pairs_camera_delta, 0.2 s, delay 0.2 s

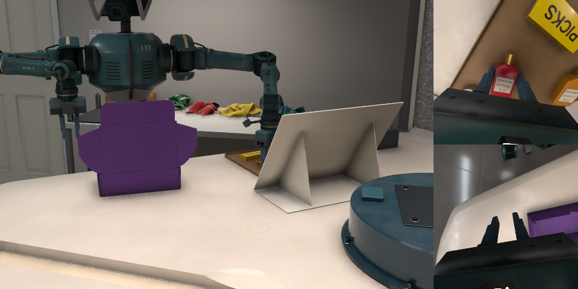R -474 -32 1625, 1 96 27, 97 -8 24, 30. L 180 63 1725, 0 96 26, 62 -21 75, 46. Base. Camera 542, -1 -96 -27

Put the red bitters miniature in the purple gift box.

L: position x=+0 y=-11 z=-3 rotation rx=+0.0 ry=-0.1 rz=+0.0 grip=-11 | base forward=+0 left=+0 turn_left=+0.0
